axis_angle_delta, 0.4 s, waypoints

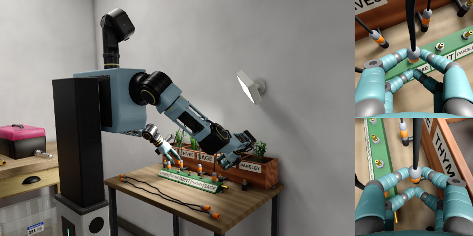R 569 -179 905, 17 68 -71, 97 -25 -1, 13, tips 18 -13 130, 19 17 131, -19 6 128, -19 -4 127. L 474 70 911, 59 -25 -77, -41 -91 -2, 13, tips 18 14 130, 19 -16 132, -19 -6 128, -19 4 128. Base. Camera -537 -909 1305, 72 68 -11, 68 -73 -2

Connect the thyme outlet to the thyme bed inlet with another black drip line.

right position: -0.1 2.1 -0.8; rotation: 0.87 -0.49 -0.09 3.1; gripper: 0.1; thumb: 0.0 2.6 -1.6; index: 0.0 -4.2 -2.9; middle: 0.0 -3.1 -2.4; ring: 0.0 3.0 -2.4
left position: 1.5 -1.6 -0.6; rotation: -0.43 -0.39 0.81 5.3; gripper: 0.0; thumb: 0.0 -2.9 -1.6; index: 0.0 4.4 -3.2; middle: 0.0 3.2 -2.4; ring: 0.0 -3.1 -2.5
base: 0.0 0.0 0.0
